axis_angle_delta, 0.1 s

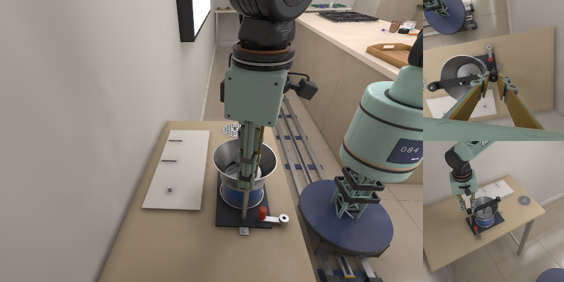R 477 -662 187, 0 0 -100, 95 -31 0, 25. Camera 810 -715 527, -80 -6 -60, -6 100 -2

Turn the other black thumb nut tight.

position: 0.1 0.0 -0.1; rotation: 0.00 0.00 -1.00 20.0; gripper: 1.4
